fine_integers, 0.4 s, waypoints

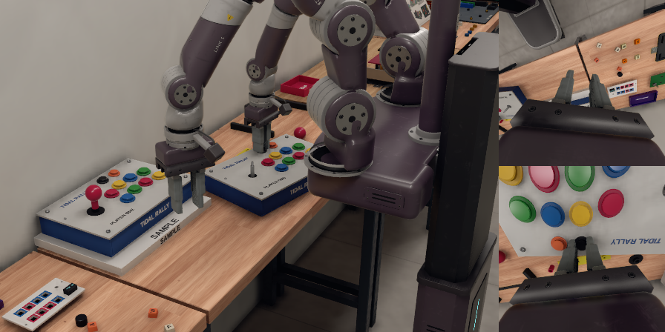R 452 -219 76, 1 -1 -100, 8 100 0, 20. L 267 393 250, 1 0 -100, 50 86 0, 32. Base. Camera -410 1328 893, 45 -77 -44, -87 -50 -1
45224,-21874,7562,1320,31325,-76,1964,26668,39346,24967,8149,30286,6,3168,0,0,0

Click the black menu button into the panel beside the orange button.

44936,-21865,5894,1317,31363,-44,0,26702,39355,24961,8149,30289,3,3168,8,-14,1
